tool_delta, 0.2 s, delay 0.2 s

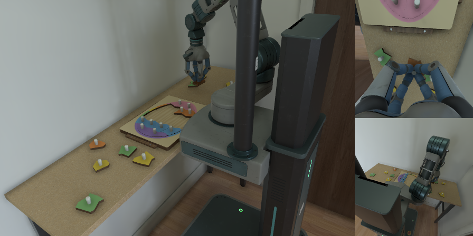R 54 569 1283, 0 100 1, -21 -1 98, 9, tips 0 -14 157, 15 0 157, 0 14 157, -13 0 157. Base. Camera 1454, -4 52 85, 100 8 0

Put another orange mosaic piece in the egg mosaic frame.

R588419499501500501491t500506497i489500495m500490495r510500494 B500500500
